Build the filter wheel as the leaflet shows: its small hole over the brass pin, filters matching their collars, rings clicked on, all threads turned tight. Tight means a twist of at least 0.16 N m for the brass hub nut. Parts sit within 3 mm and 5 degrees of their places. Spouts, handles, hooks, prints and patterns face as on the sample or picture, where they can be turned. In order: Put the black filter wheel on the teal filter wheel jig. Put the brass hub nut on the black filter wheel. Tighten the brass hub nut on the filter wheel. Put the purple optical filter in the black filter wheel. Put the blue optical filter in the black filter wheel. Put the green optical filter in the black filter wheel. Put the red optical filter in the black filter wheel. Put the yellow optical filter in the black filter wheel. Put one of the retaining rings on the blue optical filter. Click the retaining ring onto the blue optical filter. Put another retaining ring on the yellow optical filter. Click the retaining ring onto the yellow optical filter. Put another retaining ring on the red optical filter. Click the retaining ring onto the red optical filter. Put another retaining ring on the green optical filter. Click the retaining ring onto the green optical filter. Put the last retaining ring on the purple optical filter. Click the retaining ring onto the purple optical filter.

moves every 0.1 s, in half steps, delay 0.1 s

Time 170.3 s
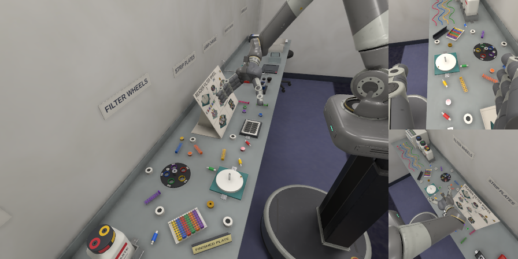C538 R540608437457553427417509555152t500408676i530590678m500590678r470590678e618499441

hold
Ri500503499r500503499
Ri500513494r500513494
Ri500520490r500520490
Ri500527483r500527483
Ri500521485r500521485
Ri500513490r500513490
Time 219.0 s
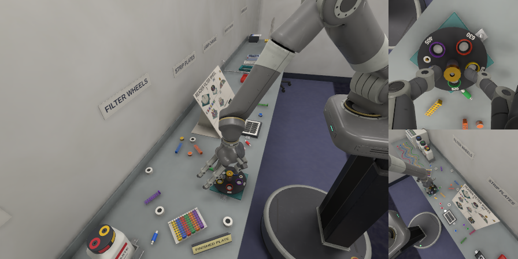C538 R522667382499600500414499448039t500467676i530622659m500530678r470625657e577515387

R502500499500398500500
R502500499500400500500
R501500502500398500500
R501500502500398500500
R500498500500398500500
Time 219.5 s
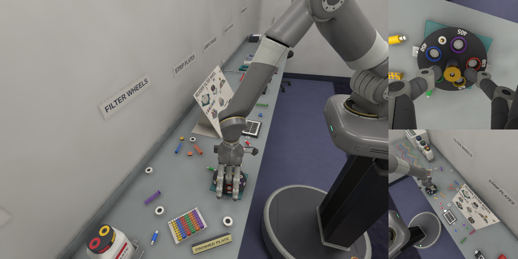C538 R523667381499600499498499400039t500467676i530622659m500530678r470625657e576516398

R500500500500398500500
R501500502500398500500
R501500502500398500500
R501500502501398502500e498506530
R500500500501398502500
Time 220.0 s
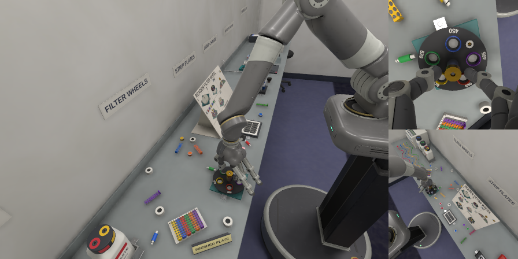C538 R523667382500600500583500444039t500467676i530622659m500530678r470625657e575518408

R502500499500402500500
R501500502500422500500
R499500503500444500500t500504500i500502498m500496500
R500500500500472500500
Rt500504500m500496500
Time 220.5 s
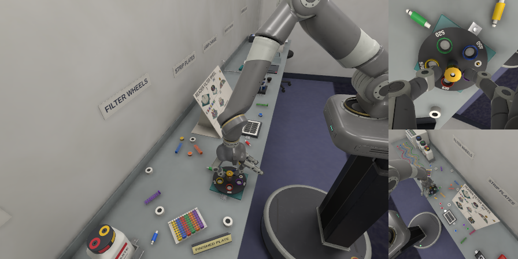C538 R523667382500600500599500515035t500469676i530622660m500528678r470625657e574520415

Rt500504500i500503497m500496500
Rt500504500m500496500
R500500500500502500500t500504500m500496500
Rt500500501m500499500
Rt500507498i500502498m500488496r500497502
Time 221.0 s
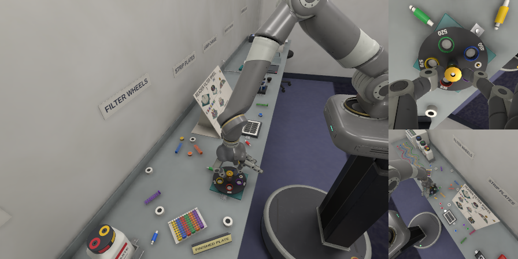C538 R523667382499600500599501515027t500473676i530621661m500524678r470625657e574520415

R500500500500502500500t500517493i500499500m500473488r500494505
R500500500500508500500t500527488i500496503m500460479r500493506
R500500500500526500500t500529487i500495504m500458477r500492506
R500498500500548500500t500529487i500496503m500457477r500492506
R500498500500574500500i500497502r500492506
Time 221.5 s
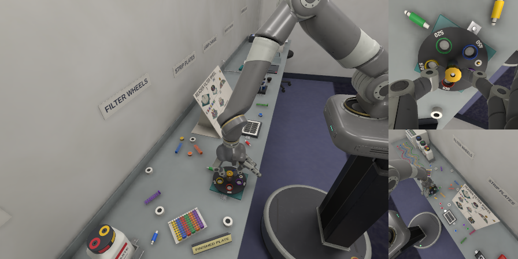C538 R523667382500600500600500495022t500475675i530612668m500521677r470614665e574519413

R499498498500596500500i500497502r500492505
R499498498500606500500r500492505e506488456
R499498498500606500500r500492505
R499498498500606500500r500492505
R499498498500606500500
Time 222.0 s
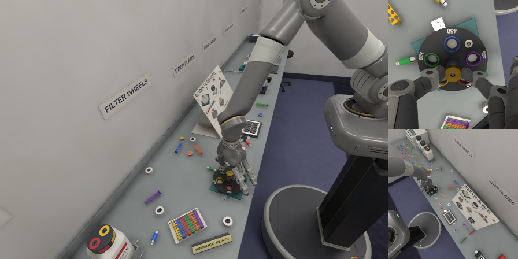C538 R523667382500600500550500413022t500476675i530606671m500521677r470602673e575517402

R499498498500604500500
R499498498500604500500
R498498501500606500500e506496454
R498498501500606500500
R498498501500606500500
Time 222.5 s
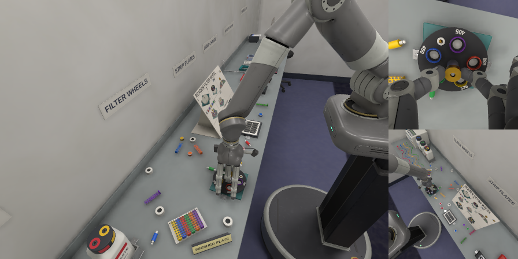C538 R523667382500600500451499413022t500475675i530606671m500521677r470599675e577516391

R498498501500604500500
R498498501500604500500
R498498501500606500500
R498498501500606500500
R498498501500606500500
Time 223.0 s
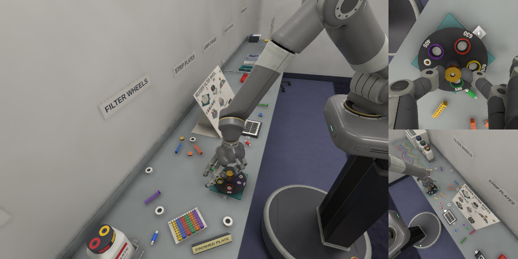C538 R522667382500600499400500497022t500475675i530606672m500521677r470599675e578516380

R498498501500606500500e509510450
R498498501500604500500
R500498500500604500500
R501498502500606500500
R501500502499606498500
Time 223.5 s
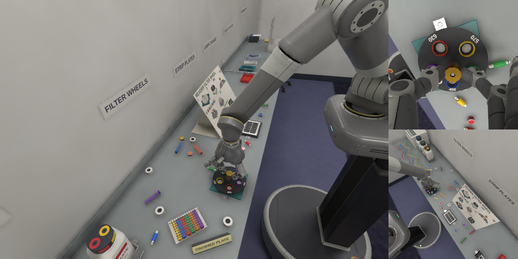C538 R522667382499600500446500584022t500475675i530606672m500521677r470599675e581519366

R501498502499606498500
R501498502500606500500
R500500500500604500500e513528442
R500498500500604500500
R500498500500606500500
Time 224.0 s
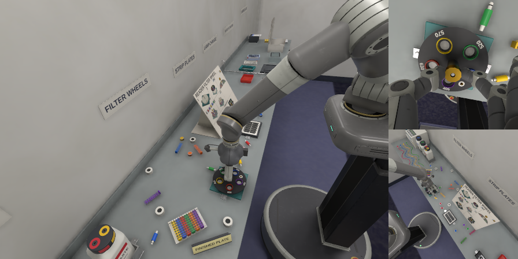C538 R523667382499600500544501590022t500476675i530606672m500521677r470599675e584526352

R500500500499606498500
R500498500499606498500
R500498500500606500500
R502500499500606500500
R500500500500606500500
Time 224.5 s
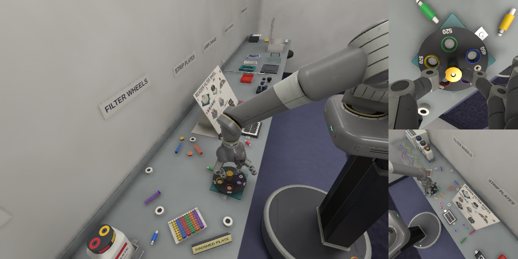C538 R523667382500600500600500508022t500476675i530606672m500522677r470599675e587536339

R500500500500602500500
R502498503500584500500
R502500503500560500500
R504500510502532499500
hold
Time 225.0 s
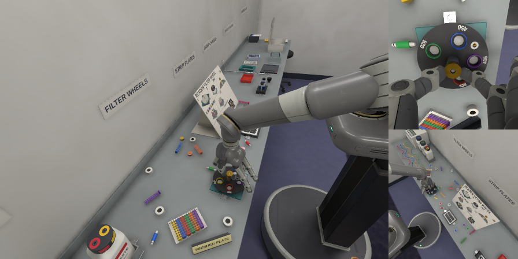C538 R522667380499600499583500444020t500477675i530606672m500520677r470599675e589544332

hold
R506500510500498500500t500521491i500501499m500468484
R506500510502496499500t500507497i500501500m500488496
R506500510502496499500t500499500m500501500
R506500510502494499500t500498500m500501500
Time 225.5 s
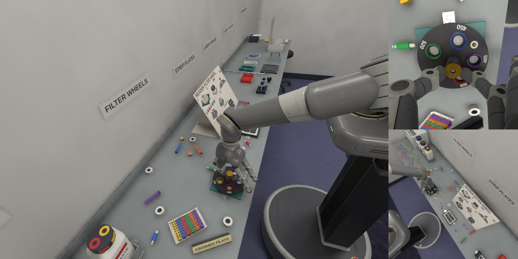C538 R522667380499600499584500445023t500475675i530605672m500522678r470599675e589544332

R506502510502478499500t500497500i500501500m500502500
R507502507502460499500t500496500i500498501m500502500
R503502505500438500500t500492501i500508494m500507500r500512492
R501500502500422500500i500508494m500508500r500515491
R501500502500416500500t500496500i500518486m500505500r500516489e492470529
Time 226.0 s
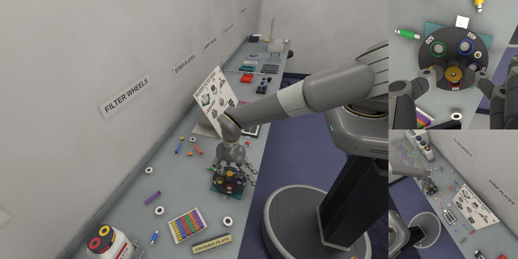C538 R523667382499600500599500488038t500468676i530607671m500529678r470608669e587538337

R501500502500414500500t500499500r500514489
R501500502500414500500i500511492r500510491
R501498502500414500500i500506495r500507494
R501498502500414500500i500505496r500504497
R500500500501418502500i500506494
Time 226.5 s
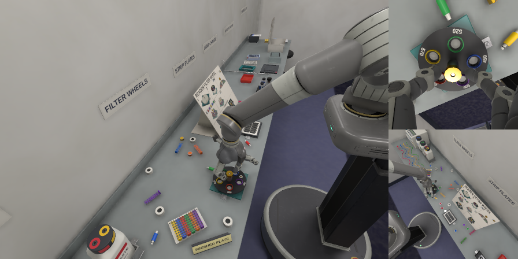C538 R523667382500600499575500566041t500467676i530619662m500531678r470624657e585529347

R500500500501434502500
R500500500500452500500i500503497
R500500500500476500500i500503497
R500500500500494500500i500503497
Ri500503497
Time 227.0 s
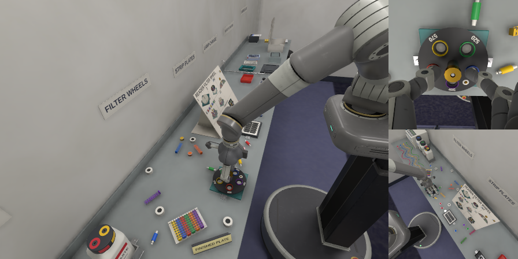C538 R523667382499600500544501590041t500467676i530619662m500531678r470625657e584526352

Ri500503497
Rt500504500i500506495m500496500
R500498500500502500500m500495500
R500498500500504500500t500504500m500495500
R500500500500506500500t500504500m500495500
Rt500504500m500495500
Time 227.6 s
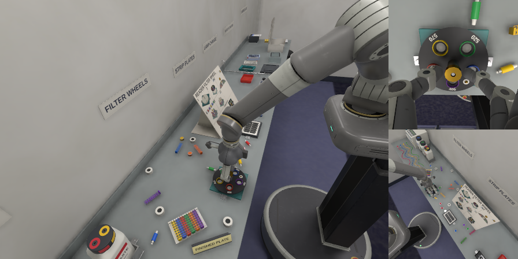C538 R523667382499600500546501589032t500471676i530624658m500526678r470624657e584526352

R501500502500504500500t500504500m500495500
R501500502500506500500t500504500m500501500
R500500500500506500500t500510497i500498501m500484494r500497502
R500500500500510500500t500521492i500495504m500467485r500493506
R501500502500526500500t500529486i500493506m500455475r500492506
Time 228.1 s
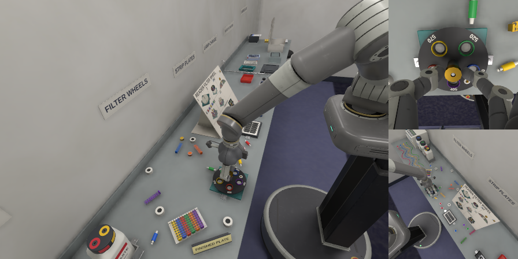C538 R523667382499600500551501586025t500475676i530623659m500523678r470622659e584527351

R500498500500544500500i500492506m500457476r500492506
R500498500499566498500t500530486i500492506m500457476r500492506
R500498500499582498500i500492506r500492505
R500498500500572500500i500492505r500492505
R504500495498554501500i500492505r500492505e510522470
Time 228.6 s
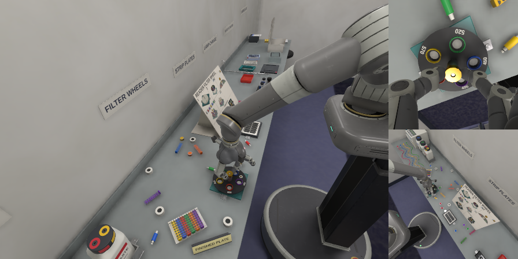C538 R522667383500600500589500546021t500476675i530611668m500521677r470610668e585533344

R505500492498530501500t500528487i500492505r500492505
Ri500492505r500492505
Rr500491504
R503500486
R505500485499500498500
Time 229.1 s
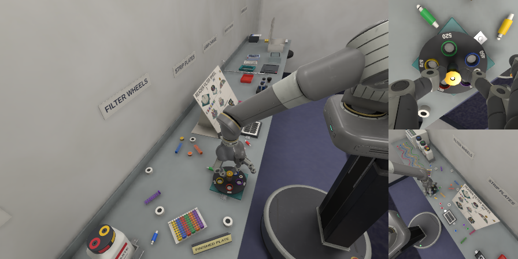C538 R522667384499600500596501528020t500477675i530600675m500520677r470597675e586535341

R505500485499510498500
R507500484498522501500
R508498483498530501500
R507498481497534499500
R504500481497540499500
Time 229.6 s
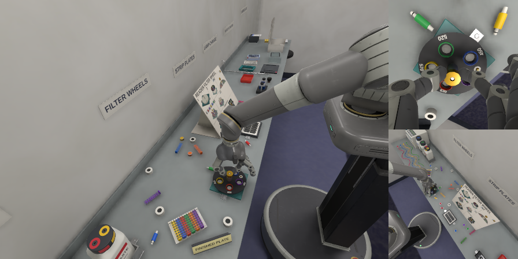C538 R523667384499600501600501509019t500477675i530599675m500519677r470595676e587537338

R504500481497542499500
R503500482497536499500
R503500482497530499500
R502500480497528499500
R498500478498524501500
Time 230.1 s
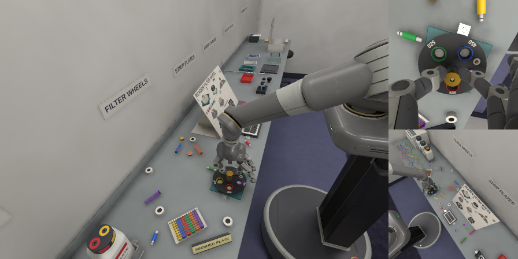C538 R524667384500600501597500475016t500478674i530599675m500517676r470595676e588541335

R497498476497514502500
R495498477
hold
hold
Rt500514495m500479491
Rt500499500m500499500
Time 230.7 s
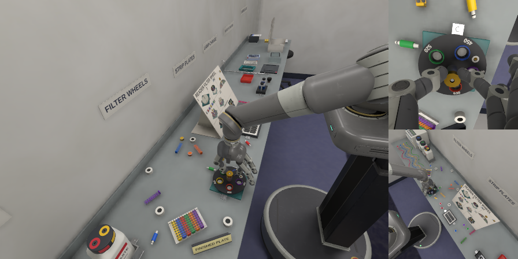C538 R524667384500600501594501466015t500478674i530599675m500517676r470595676e588542334

Rt500499500m500501500
Rt500498499m500501499
Rt500499499m500500499
Rt500496499i500507496m500505499r500509496
Rt500495500i500514491m500508500r500516492
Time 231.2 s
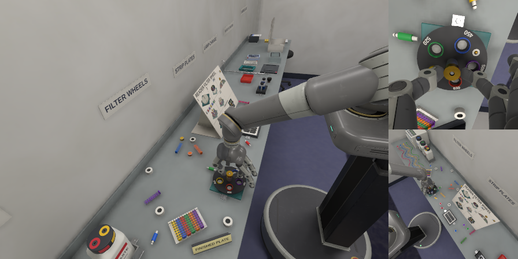C538 R523667381499600499594501466028t500471675i530600674m500523677r470597675e589541334

R501500502t500494501i500515491m500508501r500517490
Rt500497501i500514490m500504501r500516489
Rt500500501i500512490r500514490
Ri500509492
R502500499i500506495r500506495
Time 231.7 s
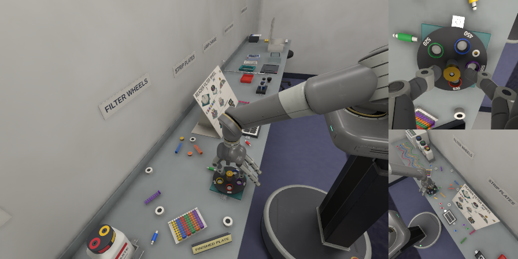C538 R523667381499600499594500466039t500468676i530621660m500530678r470622659e589541334

hold
R500500500500498500500
R500500500500482500500
R500500500500458500500
R501500502500442500500
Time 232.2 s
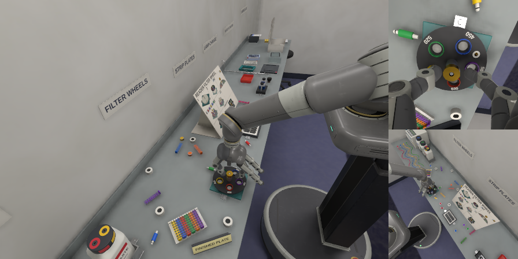C538 R523667381499600499598500482038t500468676i530624657m500530678r470624657e588539336

R500500500500438500500
R500498500500452500500
R500498500500478500500
hold
hold
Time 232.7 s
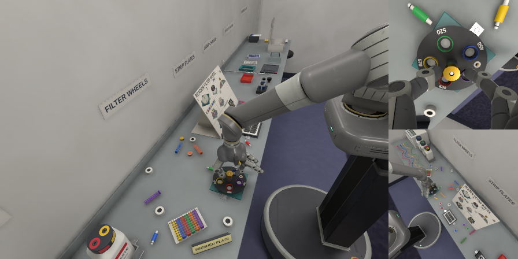C538 R523667381500600499599500516038t500468676i530624657m500530678r470624657e587535340

R497500502t500504500m500497500
Rt500505500m500496500
R499500503t500505500
Rt500505500m500496500
Rt500501500m500496501
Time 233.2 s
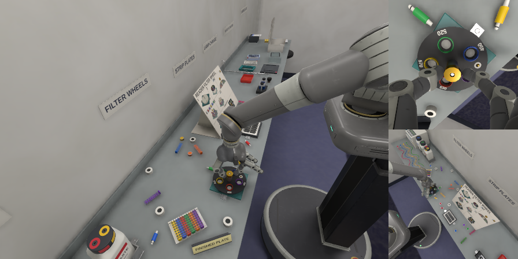C538 R523667382500600499599500516030t500473676i530624657m500526678r470624657e587535340

Rt500499500m500496501
R500500500500502500500t500499500m500495500
R500500500500504500500m500494500
R500500500500512500500t500507498m500491497r500499501
R500500500500520500500t500519493i500495504m500474488r500494505
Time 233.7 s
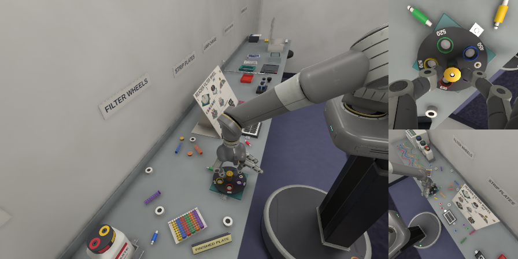C538 R523667382500600499599500511026t500472676i530624657m500522679r470624657e587536339

R500500500500520500500t500529488i500493506m500460478r500493506
R500498500500516500500t500531486i500492506m500456475r500492506
R500498500500510500500t500531486i500492506r500492506
Ri500492506r500492506
Ri500492505m500456475r500492505
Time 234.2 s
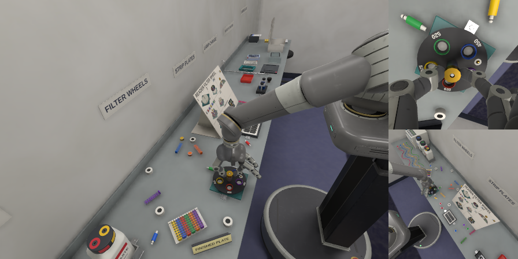C538 R523667382500600500600500499022t500474675i530613666m500520678r470613666e587537338

R499498498i500492505r500492505
R499498498500504500500t500528488i500492505m500459477r500492505
R500498496500518500500t500523491i500492505m500465483r500492505
R500498496498532501500t500520493i500492505m500469486r500492504
R500498496498536501500t500517494i500494503m500472488
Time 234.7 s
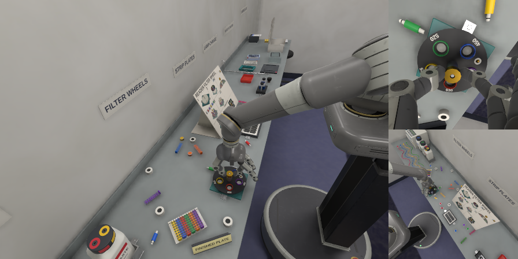C538 R523667382500600499599500486022t500475675i530601674m500521678r470600674e587539337

R500498496500534500500t500516494m500474489r500496502
R499498498501522502500t500515495m500476490r500496501
Rt500514495i500498501m500478491r500497501
Ri500497501
R500500500500500500500t500513496m500479492
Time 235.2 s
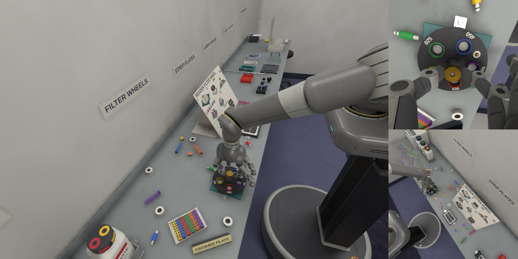C538 R523667382499600500595500470023t500474675i530595676m500521678r470594676e588541335

Rt500516494i500500499m500475489r500502500
R500498500500502500500t500526489i500503498m500462480r500503499
R500498500500506500500t500530486i500502499m500456475r500501499
R500500500500512500500r500499500
R500498500500516500500i500499501m500456475
R501498502500518500500r500499501
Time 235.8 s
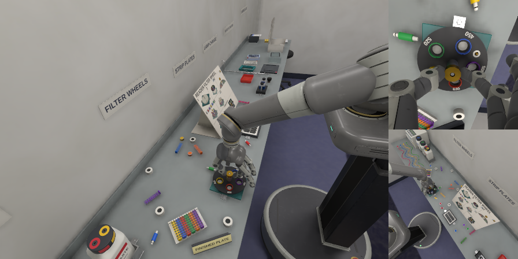C538 R523667382500600500594500465022t500475675i530596675m500520678r470596675e588542334

R501498502500518500500
hold
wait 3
Rt500523491i500499500m500465483
Rt500508498i500499500m500487496
Rt500499500i500501500m500501500
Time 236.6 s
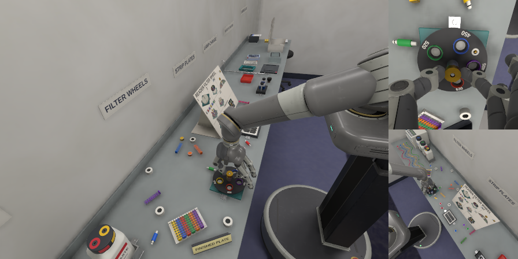C538 R523667382500600500590500457024t500474676i530594676m500521678r470595676e588542333

Rt500498500i500501500m500502500
Rt500497499m500502499
Rt500497499m500503499
Rt500494500i500514492m500507500r500514492
Ri500517491r500517491
Rt500498500i500519488m500504500r500516490
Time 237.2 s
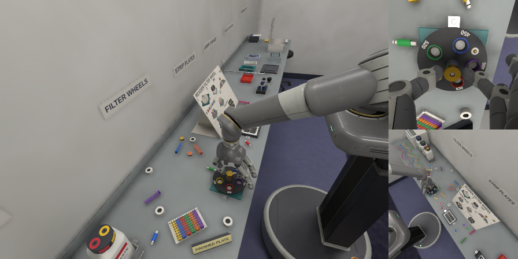C538 R523667382500600500590500457036t500468675i530603672m500528678r470602673e589542333

Ri500515489r500516489
Rt500501500i500511491r500513490
Ri500508494
Rr500503497
Ri500502498r500502498
